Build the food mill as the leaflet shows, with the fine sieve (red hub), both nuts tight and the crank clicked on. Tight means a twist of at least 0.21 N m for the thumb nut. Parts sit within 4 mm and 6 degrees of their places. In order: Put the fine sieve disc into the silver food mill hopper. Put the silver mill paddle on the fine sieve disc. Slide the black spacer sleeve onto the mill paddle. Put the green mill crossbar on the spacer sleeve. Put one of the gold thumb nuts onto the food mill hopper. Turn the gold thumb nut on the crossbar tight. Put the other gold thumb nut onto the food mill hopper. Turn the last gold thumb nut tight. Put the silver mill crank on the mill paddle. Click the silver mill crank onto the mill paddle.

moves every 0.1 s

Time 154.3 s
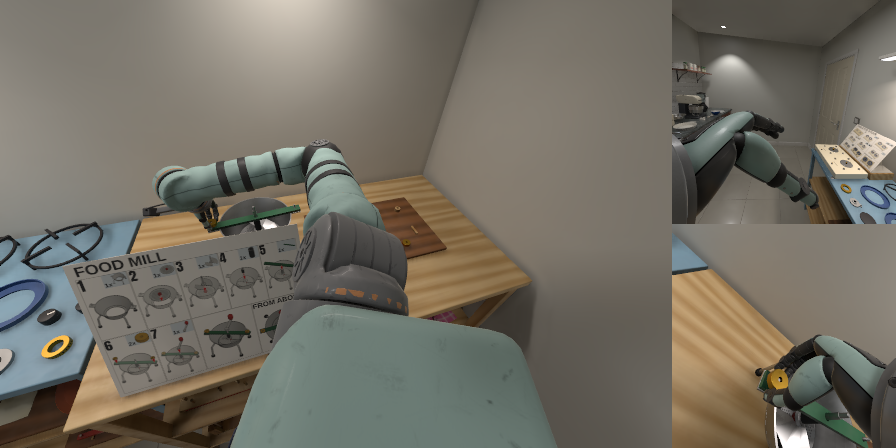C544 R420616376501600500472501596027t513517605i519556606m503557605e499563369 L397511190440554558578527556081t513510603i518411604m503411605e479510115 E420543

R500498499500450501500t500498500i499507499m500505500
R500498499500450501500t500501500i499504499
R500497498500451501500t500502500
R500497498500451501500i500499500
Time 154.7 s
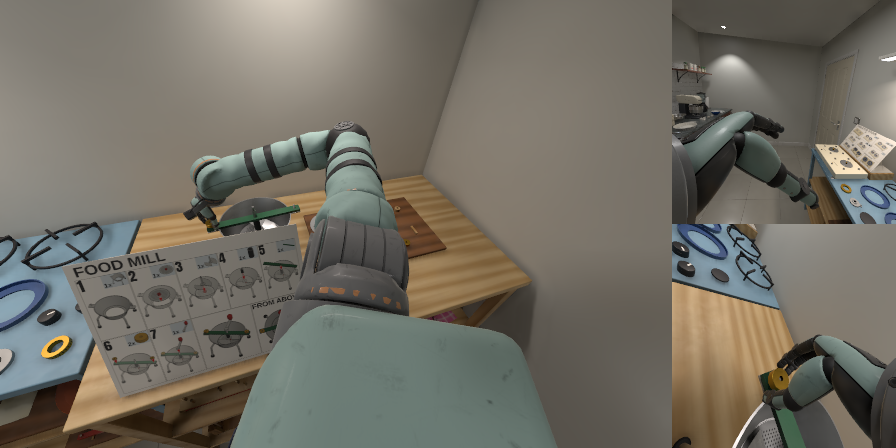C544 R419616376502600500414501552033t513516605i518563605m503561605e510554370 L397511190439554558578527556081t513510603i518411604m503411605e479510115 E420543

R500497499500452501500
R500497501499454501500
R500497501499454501500
R501498500499452501500
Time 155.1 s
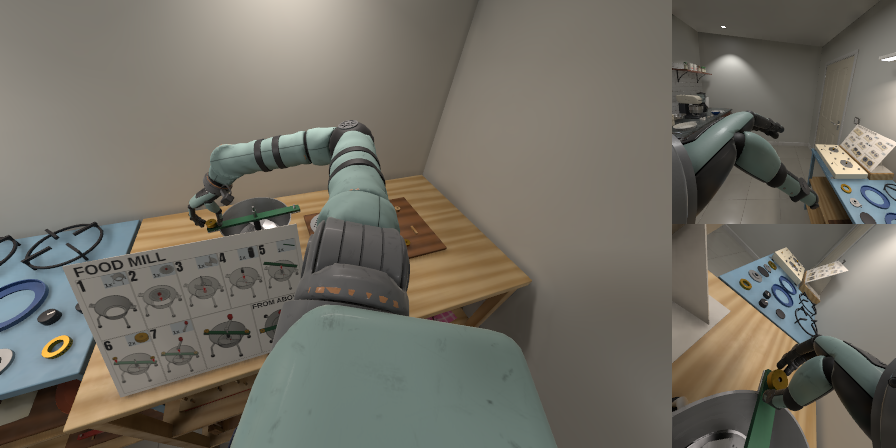C544 R419616376502600501401502483033t513517605i518562605m503562605e511556370 L397511190440554558578527556081t513510603i518411604m503411605e479510115 E420543

R501499499499452501500
R501499498499462501500
R500498499500475500500
R501498499501487500500
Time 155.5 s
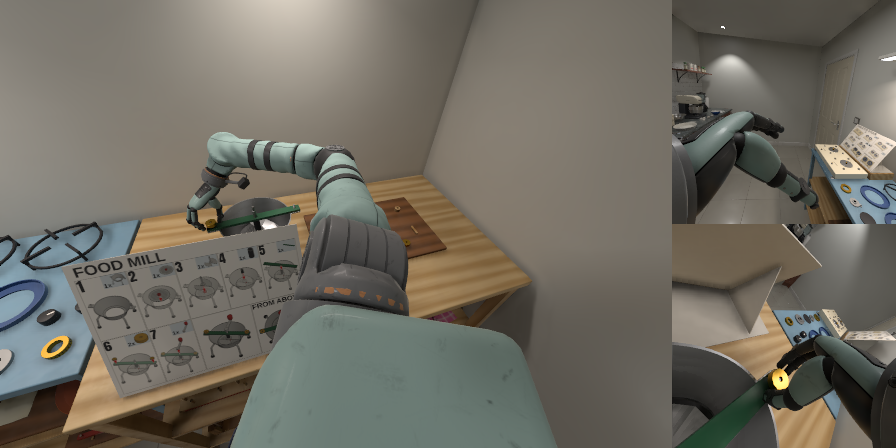C544 R420616376500600500426500432032t513517605i518562605m503562605e503567369 L397511190440555558578527556081t513510603i518411604m503411605e479510115 E420543

R501498499
hold
hold
hold
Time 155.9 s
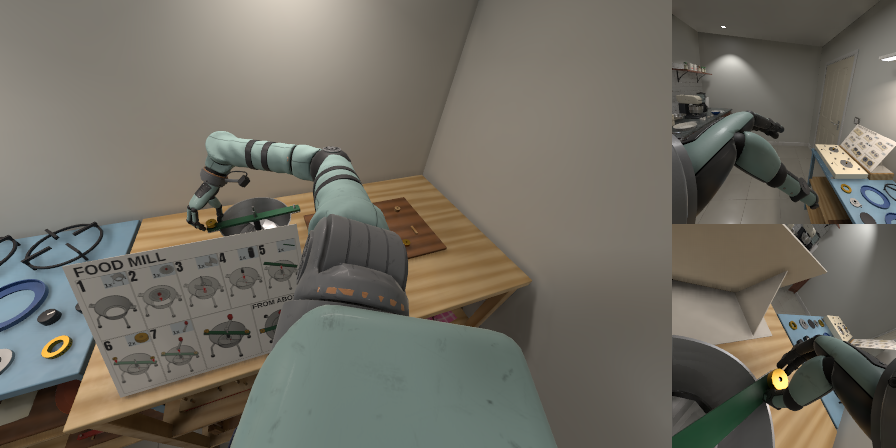C544 R420616376500600500429500430032t513517605i518562605m503562605e502567369 L397511190439554558578527556081t513510603i518411604m503411605e479510115 E420543

hold
Rt500505500i500496500m500495500
R501498499500501500500t500511500i500490500
Rt500505500i500495500m500495500
R501497499500501500500t500499500i500494500m500495500
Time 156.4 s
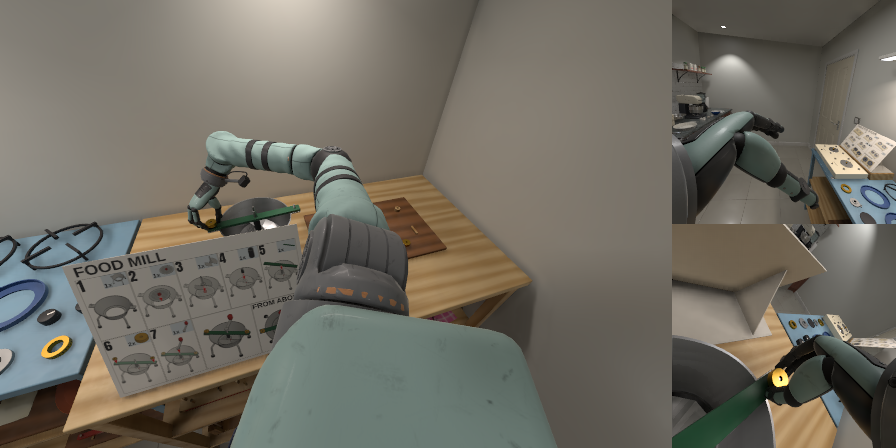C544 R420616376500600500428500430023t513521605i518556606m503557605e502567369 L397511190439554558578527556081t513510603i518411604m503411605e479510115 E420543

R501498499500502500500i500499500m500495500
R500498499500503500500t501512497i499492498m500498499
R501498499500506500500t502522493i499486495m500495497
R501498499500513500500t502526491i499484494m501494496
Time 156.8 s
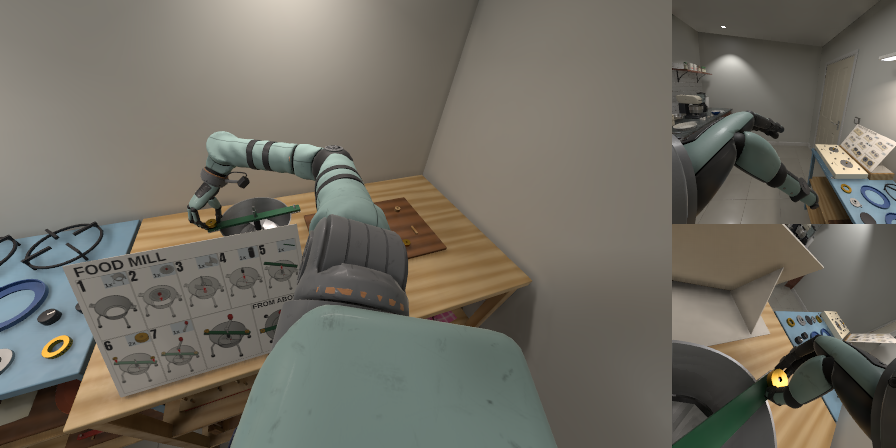C544 R420616376500600500424500435020t513522604i518555605m503555605e504567369 L397511190440554558578527556081t513510603i518411604m503411605e479510115 E420543

R501498500500529500500t502520494i499488496m501495498
R500498500500543500500t502520494i499488496
R500498500500548500500t502522493i499485495m500493498
R500498500500548500500t503526491i499483494m500492497
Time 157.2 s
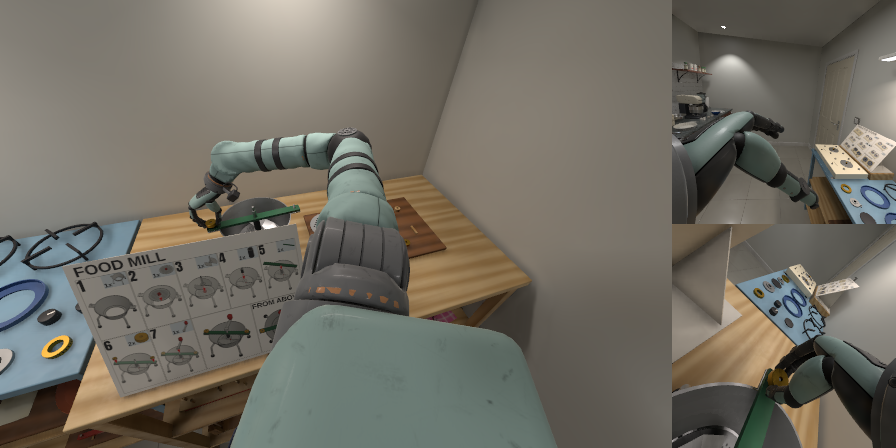C544 R419616376501600500401501486020t512523604i518555605m504555605e511556370 L397511190439554558578527556081t513510603i518411604m503411605e479510115 E420543

R500498499500546500500t503526490i499482493m500491496e501478500
R500498499500545501500
R500498501500538501500t506526490
R501498501501529501500
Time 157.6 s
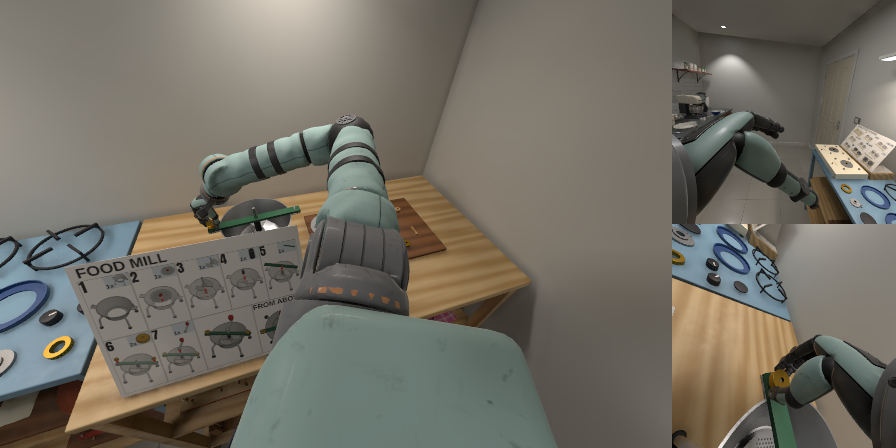C544 R419617376501600499410501543019t509523604i518553605m504556605e511552370 L397512190439554558578527556081t513510603i518411604m503411605e479510115 E420543

R501497501501518500500
R501498501500508500500
R502498501t510526490i499485494
hold
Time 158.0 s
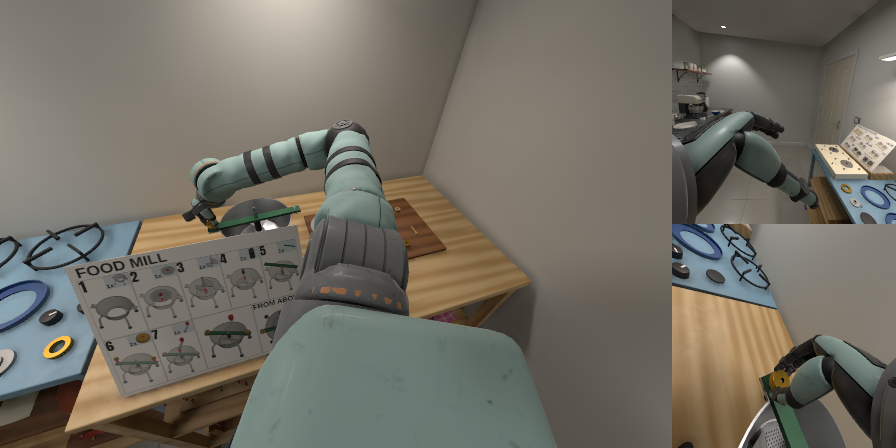C544 R419617376500600500421500562019t508523604i519553605m504556605e510554370 L397512190439554558578527556081t513510603i518411604m503411605e479510115 E420543

Rt511525490
Rt505513497i499493498m500495499
Rt499500500i499500500m500500501
R502498500500497500500t499499500i499501500m500501500
R502498500500492500500t500499500i499501500m500502500
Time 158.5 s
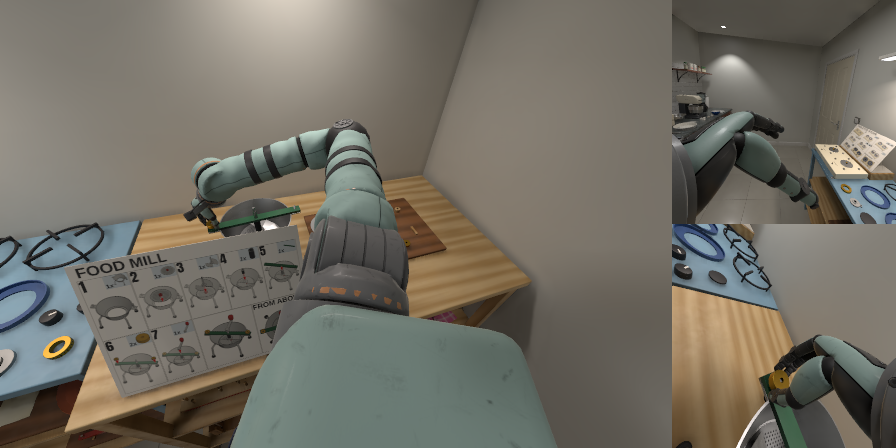C544 R419617376500600500419500559023t507521604i519555605m504558606e510554370 L397512190440554558578527556081t513510603i518411604m503411605e479510115 E420543

R502498500500483500500t501498500i500502500m500502499
R502498500500472500500t500497500i500503500m500503500
R502498501500471500500t502494500i500506500m500505500
R501498502500479501500t503496500i499506500m500502500
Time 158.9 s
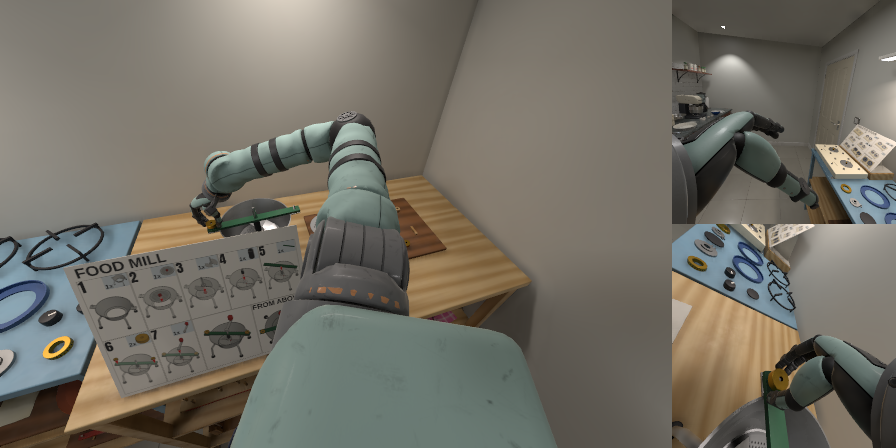C544 R419617376501600500404500526031t508517604i519560605m504562605e512550370 L397512190439554558578527556081t513510603i518411604m503411605e478510115 E420543

R500498502500489501500t504498500i499504500m500501500
hold
Rt502501500
hold
Rt501501500i500499500m500499500
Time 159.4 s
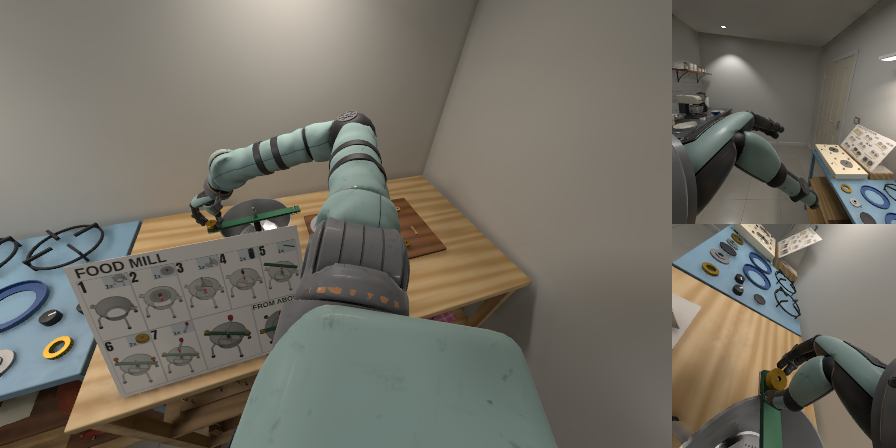C544 R419617377500600500402500521033t512517604i518562605m504562605e512550370 L397512190439554558578527556081t513510603i518411604m503411605e479510115 E420543

R501498499t501506500i500493500m500494500
Rt501508500i500491500m500492500
Rt501508499i500495499m500498499
Rt501516496i500492497m500497498
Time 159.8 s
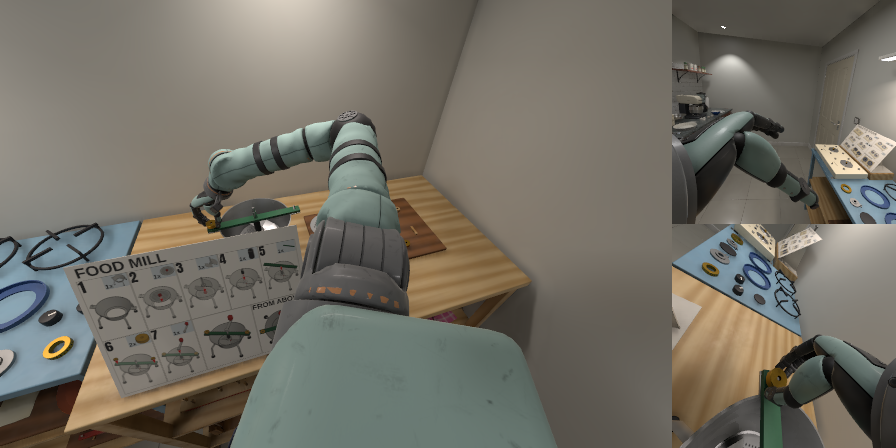C544 R419617377500600500402500521023t513521605i518556605m504556605e512550370 L397512190439554558578527556081t513510603i518411604m503411605e478510115 E420543

R500498499500501500500t502524491i499486494m500495497
R500498499t503524491
R500498499501503500500t504525490i499484494m500493498
R500497499501506500500t504524491
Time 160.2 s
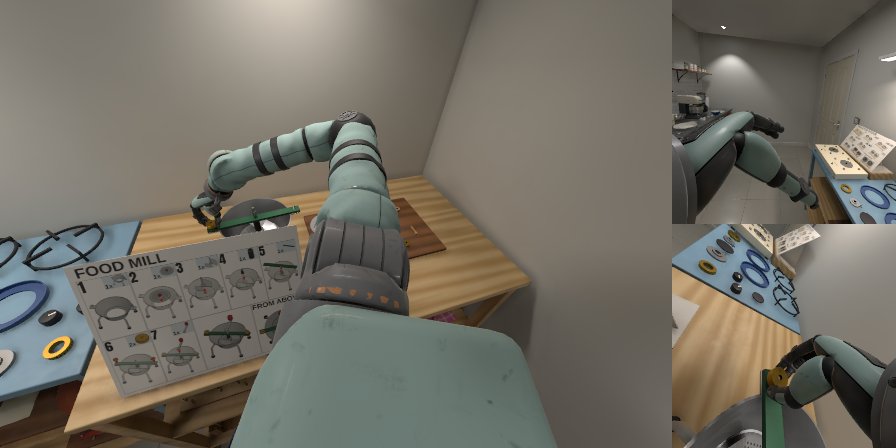C544 R419617376500600500403500524019t511524604i518556605m503555604e512550370 L397512190439554558578527556081t513510603i518411604m503411605e478510115 E420543

R500498499500514500500t505524491
R500498499499524499500i499483495
R500498500500525500500
R500498500501519501500
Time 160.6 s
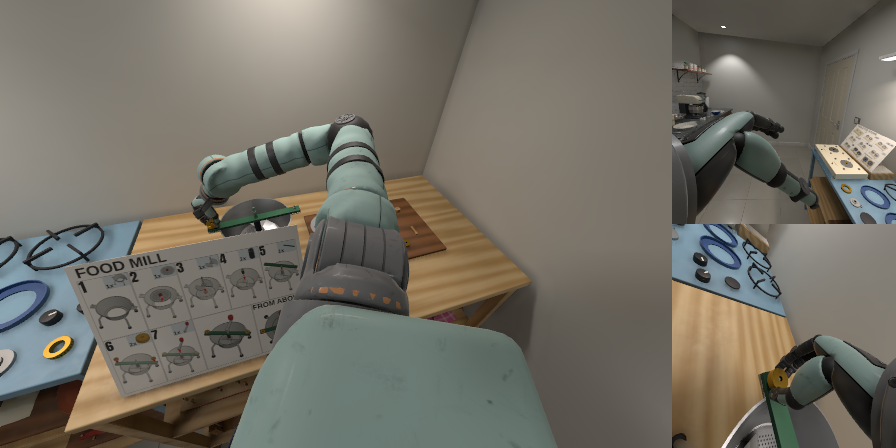C544 R419617376500600500415500552019t507523604i518555605m504555604e511551370 L397512190439554558578527556081t513510603i518411604m503411605e479510115 E420543

R501498500500512500500t511525490
R501498501500505500500
hold
hold
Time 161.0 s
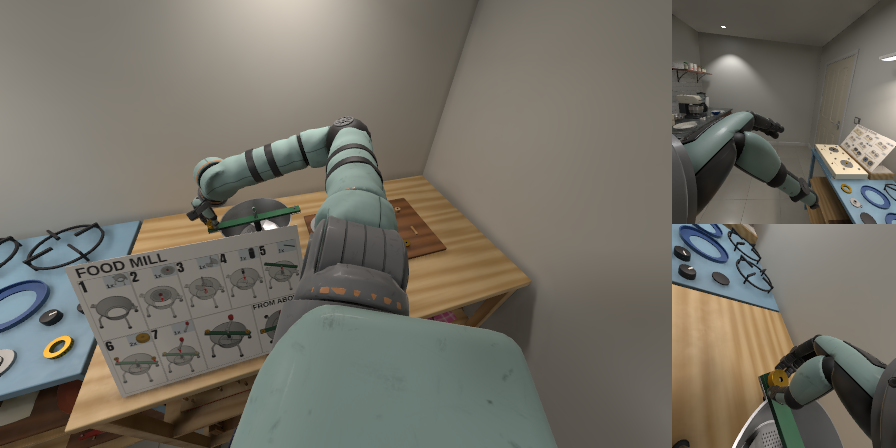C544 R419617376500600500418500558019t511523604i518554605m503555604e510553370 L397512190439554558578527556081t513510603i518411604m503411605e479510115 E420543

R502498501500502500500
R502498501500508500500
R501498501500514500500
R502498501500515499500
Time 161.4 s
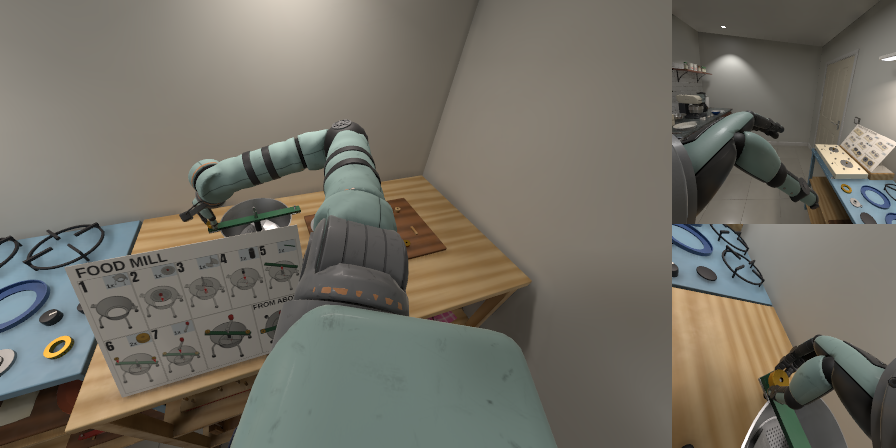C544 R419616376500600500427500568019t511524604i518554605m503556605e509554370 L397512190440554558578527556081t513510603i518411604m503411605e479510115 E420543

R502498501500513499500t508525491i499486495m500491497
R502499501500508500500
Rt510524491m500489496
hold
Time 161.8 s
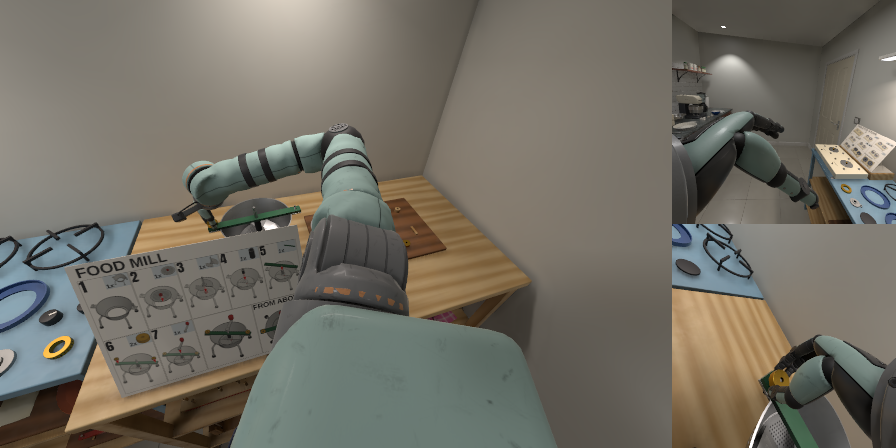C544 R419616376500600500433500575019t510524604i518554605m503557605e508556370 L397512190440554558578527556081t513510603i518411604m503411605e479510115 E420543

hold
R502499501500508500500
R502499501500515500500
R502499500500516500500
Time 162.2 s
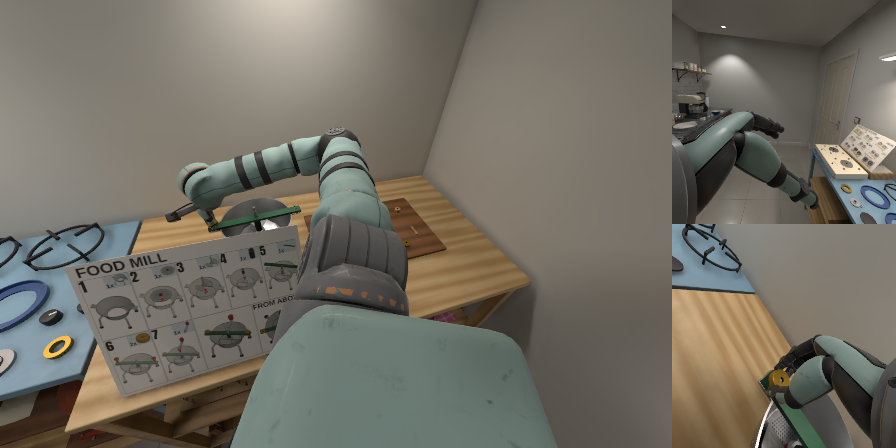C544 R419616377500600500444499583019t511524604i519554605m503556605e506558370 L397512190440554558578527556081t513510603i518411604m503411605e479510115 E420543

R502499500500513499500
R502499501500508499500
hold
Rt511525491
hold
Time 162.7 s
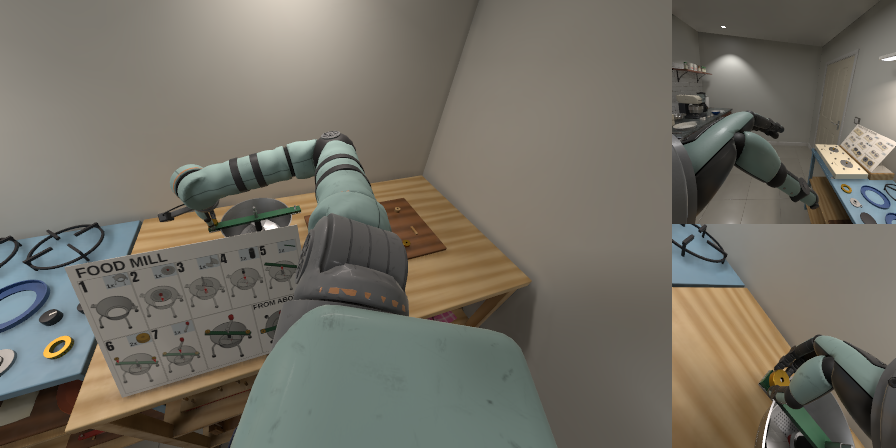C544 R419616377500600501452500588019t510523604i519554605m503556605e503560370 L397512190440554558578527556081t513510603i518411604m503411605e479510115 E420543

Rt509519494i498489496m501492497
Rt503507498i499496499m500497499
Rt500499500i500501500m500501500
Ri500502500m500501500
Rt501499500i500502500m500502500
Rt501498500i500502500m500503500
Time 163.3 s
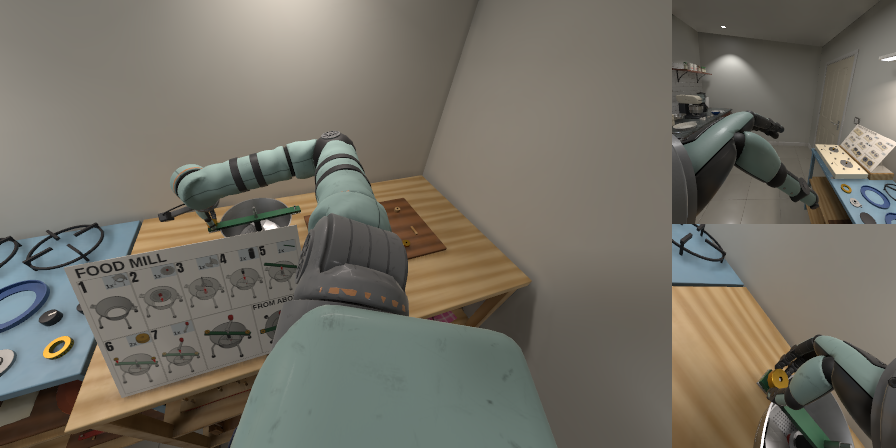C544 R419616377500600501452500588024t510521604i519557605m503558605e503560370 L397512190439554558578527556081t513510603i518411604m503411605e479510115 E420543

Rt501494500i500505500m500506500
Rt502491500i499510500m500508500
Rt502493500i499508500m501505500
Ri499504500
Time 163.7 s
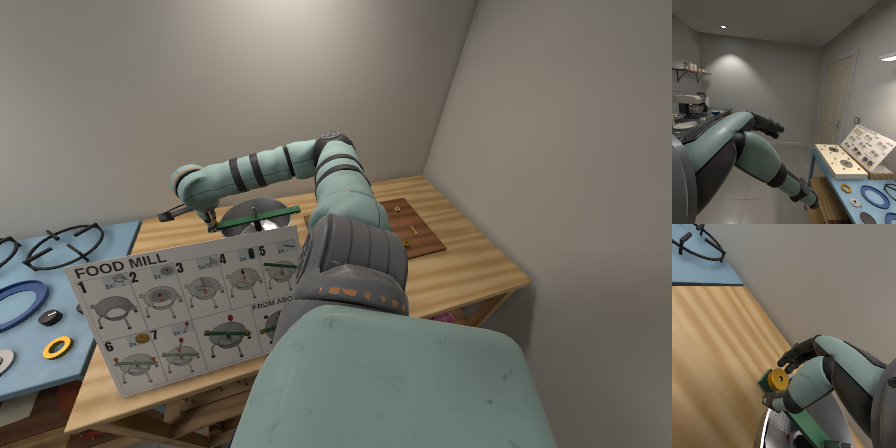C544 R419617377501600501452500588040t512513604i518566605m503566605e503560370 L397512190439554558578527556081t513510603i518411604m503411605e479510115 E420543

hold
R501498499
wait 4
R501497499
R501490499
R502482500500500501500
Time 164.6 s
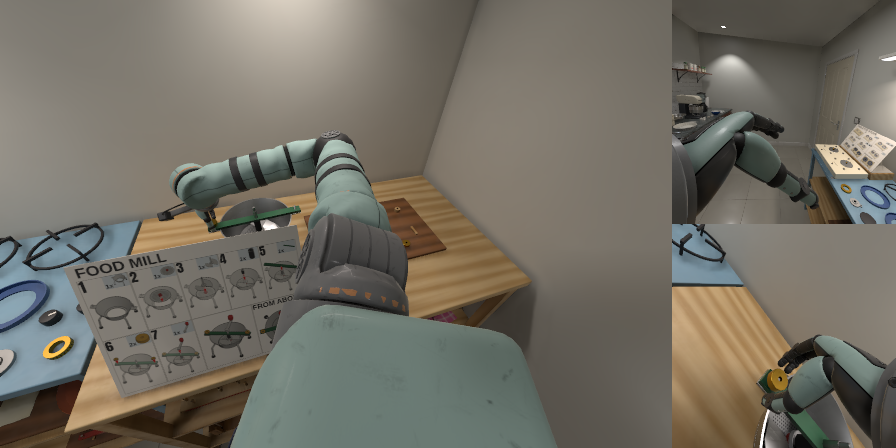C544 R419615377501600500452500588041t512512604i518566605m503566605e503559370 L397512190439554558578527556081t513510603i518411604m503411605e479510115 E420543

R503474502502500503500
R505469503504500504500
R507471504505500505500
R507478505505500506500
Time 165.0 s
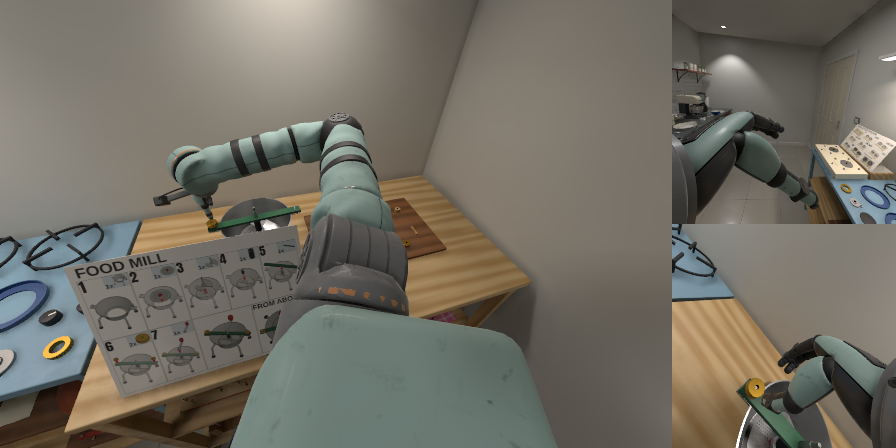C544 R421604378495600505453493588041t512512604i518566605m503566605e507550370 L397512190439554558578527556081t513510603i518411604m503411605e479510115 E420543

R504487503
R502495500501500501500
hold
hold
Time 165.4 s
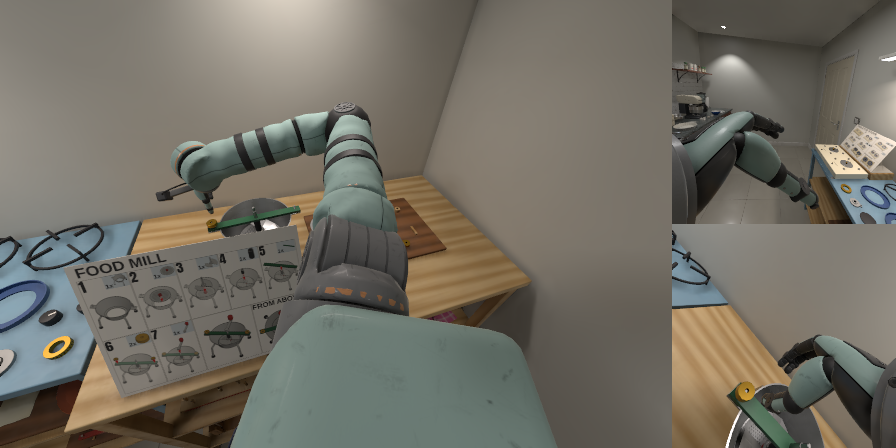C544 R422601379491599508453489587041t512512604i518566605m503566605e509546370 L397512190439554558578527556081t513510603i518411604m503411605e479510115 E420543

hold
Re502514501
Re503528501
Re502537500
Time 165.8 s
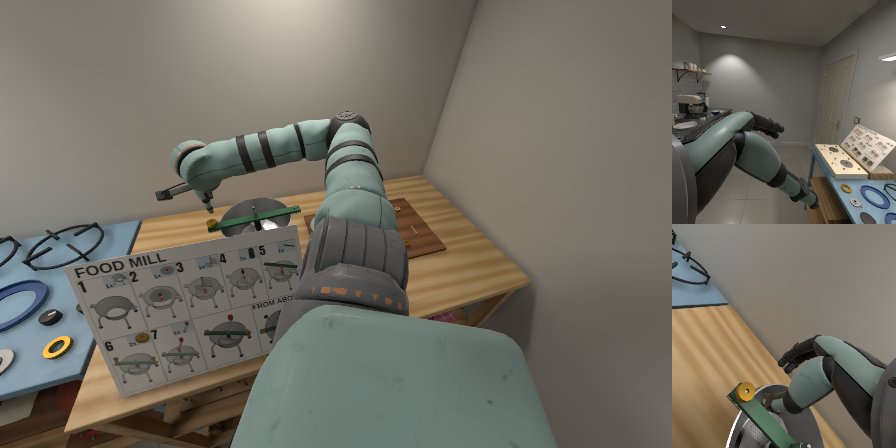C544 R422600379491599508453489587041t512512604i518566605m503566605e510552370 L397511190440554558578527556081t513510603i518411604m503411605e479510115 E420543

Re501542498
Re499546495
Re495551491
Re493547489
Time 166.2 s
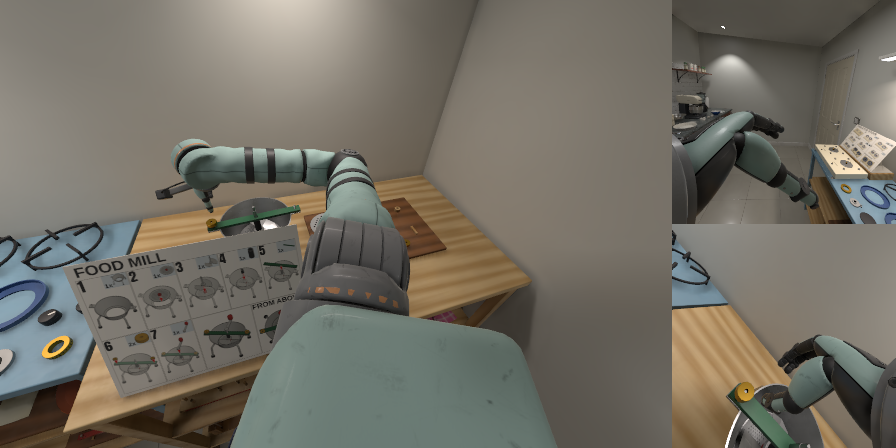C544 R422600379491599508453489587041t512512604i518566605m503566605e510571368 L397511190440554558578527556081t513510603i518411604m503411605e479510115 E420543

Re494528492
hold
hold
hold
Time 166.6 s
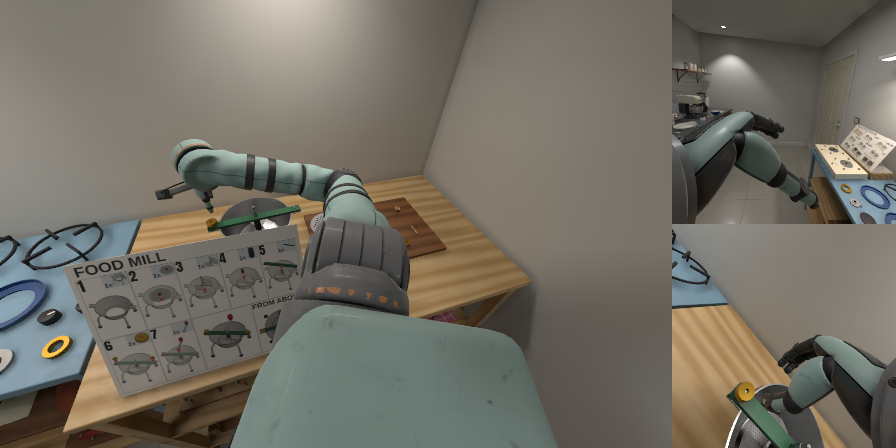C544 R422600379491599508453489587041t512512604i518566605m503566605e508578366 L397511190439554558578527556081t513510603i518411604m503411605e479510115 E420543

R515496502498498497500
R531495504496496494500
R543493506495494494500e538492499
R551491507494492496500e546503492
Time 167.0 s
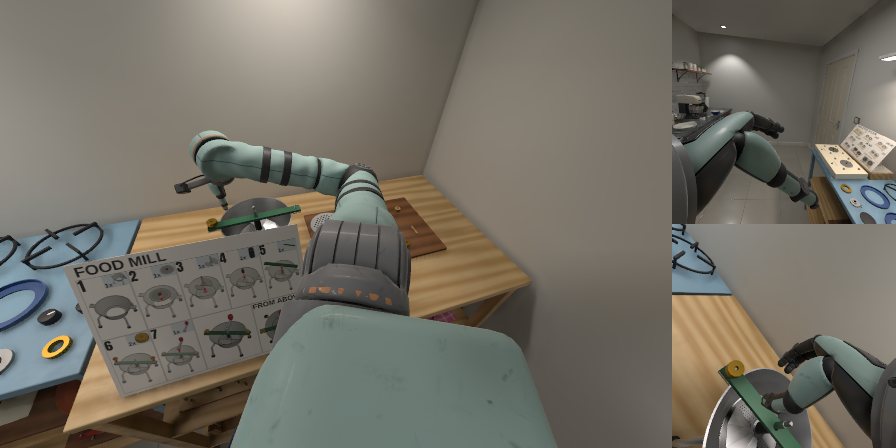C544 R431599380497600504449495586041t512512604i518566605m503566605e519575366 L397511190440554558578527556081t513510603i518411604m503411605e479510115 E420543

R554491508494490501500e552516483
R554491510496489507500e551528473
R551491512498489511500e545536466
R548492512500489513500e536537462
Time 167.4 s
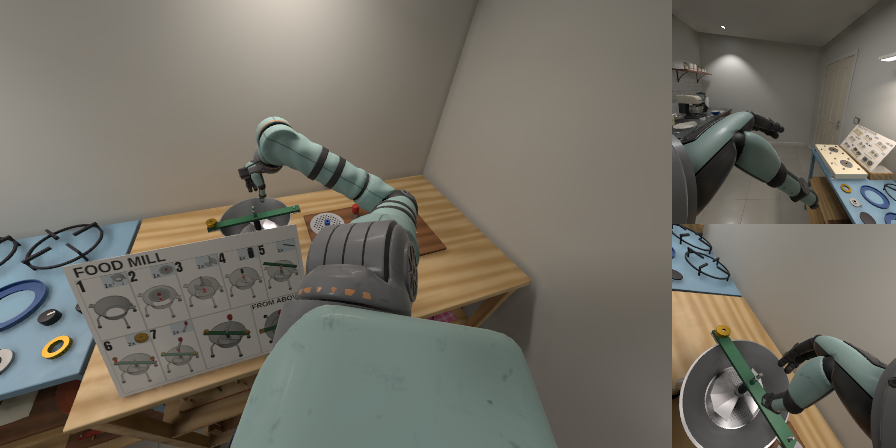C544 R455595385488599495434496575041t512512604i518566605m503566605e540587355 L397511190440554558578527556081t513510603i518411604m503411605e478510115 E420543

R548495511504489513500e529536458
R550498511509490512500e524534455
R552502509513492509500e519530454
R551506508516493505500e514526456
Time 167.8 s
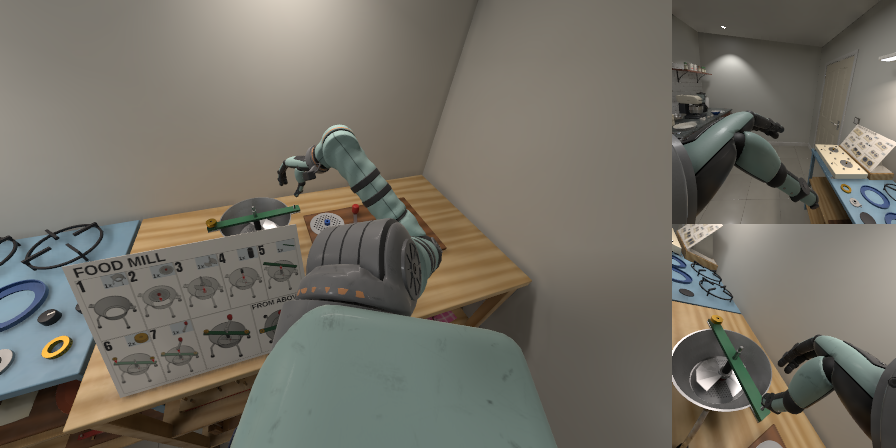C544 R476595390471596503426475563041t512512604i518566605m503566605e551602336 L397511190439554558578527556081t513510603i518411604m503411605e478510115 E420543

R548509506518495501500e508523459
R544511505518496499500e503520463
R540512504518497497500e500518465
R537513504519499495500e496517467
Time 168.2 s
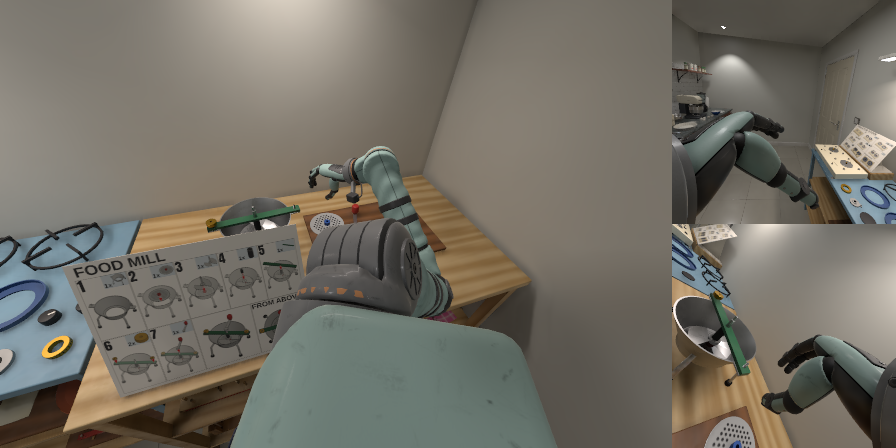C544 R496599393469591527422460548041t512512604i518566605m503566605e553611319 L397511190439554558578527556081t513510603i518411604m503411605e478510115 E420543

R537514504519500494500e494516469
R539515503518501493500e493514470
R542517502517502492500e491512471
R545519502515504491500e490510473
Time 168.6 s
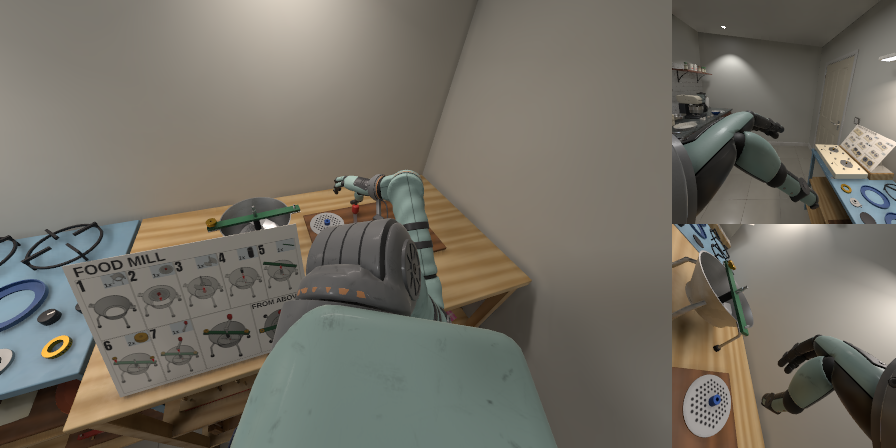C544 R514606396478583551418455537041t512512604i518566605m503566605e550617306 L397511190439554558578527556081t513510603i518411604m503411605e478510115 E420543

R545521502510508490500e491508477
R544523501504512490500e494505481
R544525500496511491500e504499488
R544526499490508491500e514492496
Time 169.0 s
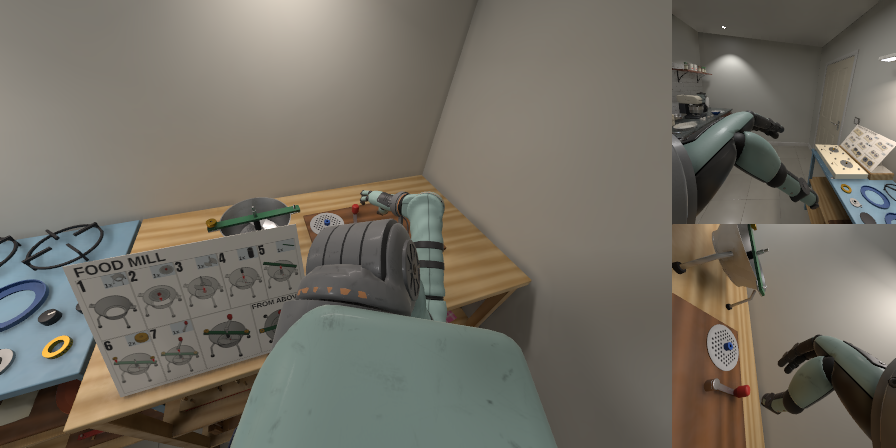C544 R535617396497581559418464545041t512512604i518566605m503566605e548619298 L397511190439554558578527556081t513510603i518411604m503411605e478510115 E420543

R544527499486505492500e521487502
R545527500484503493500e525483507
R544527500482501494500e525481512
R542525499482500495500e523480515
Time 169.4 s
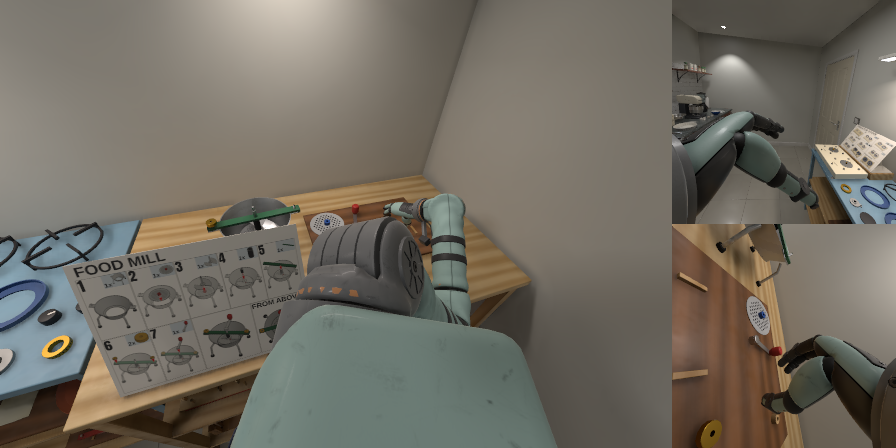C544 R555630395508592538418485554041t512512604i518566605m503566605e558612301 L397511190439554558578527556081t513510603i518411604m503411605e478510115 E420543

R536521499485499496500
R527515499488499496500
R514507499493500497500
R503501500498500499500
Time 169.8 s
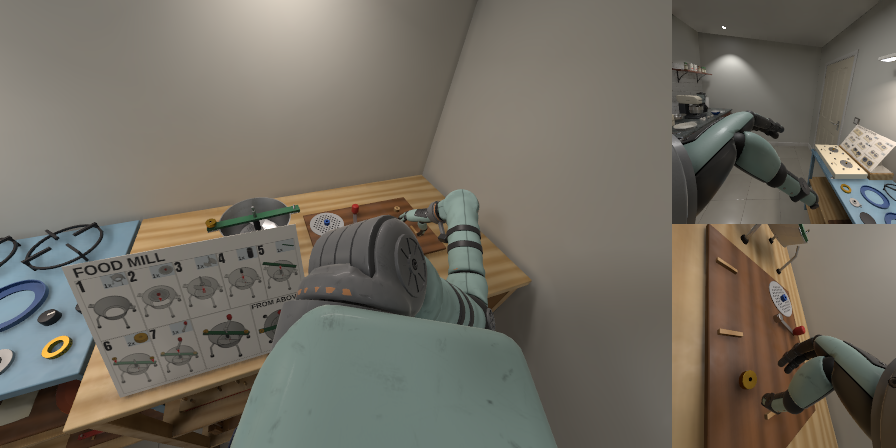C544 R567637394512597521417498555041t512512604i518566605m503566605e564606306 L397511190439554558578527556081t513510603i518411604m503411605e478510115 E420543

hold
hold
hold
hold
R498498501
